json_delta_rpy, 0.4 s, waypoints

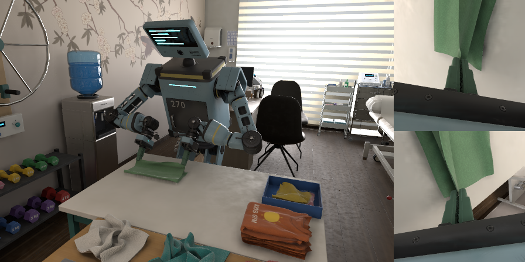R 363 -143 836, 57 1 -82, 82 -2 57, 2. L 340 126 861, 57 0 -82, -82 -1 -57, 2. Base. Camera 1487 793 1420, -85 -44 -28, -47 88 2

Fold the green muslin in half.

{"right": {"position": {"x": -1.9, "y": -0.4, "z": -1.9}, "rotation": {"roll": -0.1, "pitch": 0.0, "yaw": 0.0}, "grip": 0.04}, "left": {"position": {"x": -9.7, "y": -0.5, "z": -6.6}, "rotation": {"roll": 0.0, "pitch": 0.0, "yaw": 0.1}, "grip": 0.05}}
